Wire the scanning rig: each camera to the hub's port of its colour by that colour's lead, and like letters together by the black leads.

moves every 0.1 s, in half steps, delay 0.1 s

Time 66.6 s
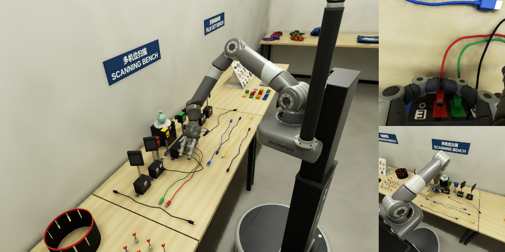C532 R488730556493600495456492411000t500486658i530617663m500509660r470617663e555585566

R487504507
R488502505
R488500505
R488498505
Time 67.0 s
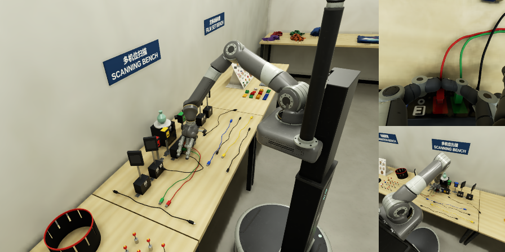C532 R485731558494600494457492410000t500486658i530617663m500508660r470617663e554588567

Rt500504498i500498501m500494496r500498502
R493498504
Rt500505498i500497502m500492496r500497503
hold
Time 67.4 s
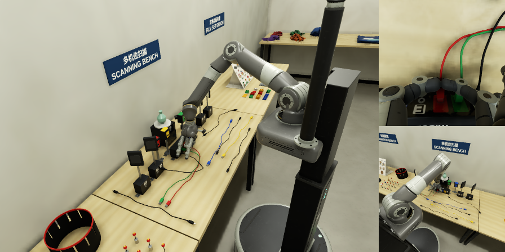C532 R484731558494600494457492410000t500486658i530615664m500508660r470616664e553588567

R490498501t500506497i500498502m500491495r500498502
R480498496499492501500i500497502m500489494r500500499
R468498495497486503500t500507496i500497503m500489493r500502498
R462496503498488504500
